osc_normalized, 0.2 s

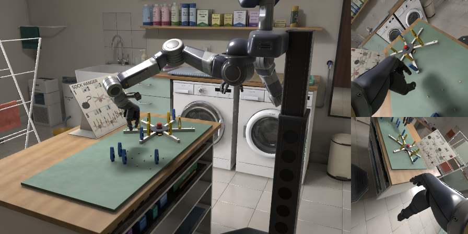R 270 -403 172, 0 0 -100, 71 71 1, 96, tips 15 -12 123, 21 106 124, 4 106 125, -13 107 122, -28 104 102. L 538 249 119, 0 -1 -100, -1 100 -1, 13, tips 15 -28 124, 15 -67 125, 7 -43 69, -10 -40 62, -22 -40 56. Base. Camera -252 1441 603, 42 -86 -30, -90 -43 -1

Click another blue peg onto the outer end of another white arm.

[0.001, 0.003, 0.001, 0.000, 0.000, 0.000, -1.00, 0.000, 0.000, 0.000, 0.000, 0.000, 0.000, 0.000, 0.000, 0.000, 0.000, 0.000, 0.000, 0.000, 0.000, 0.000, 0.019, 0.348, -0.005, 0.011, -0.006, -0.002, 0.75, 0.000, 0.000, 0.000, 0.000, 0.000, 0.000, -0.006, -0.003, 0.008, 0.000, -0.006, 0.004, 0.001, 0.006, 0.009, 0.000, 0.000, 0.000]
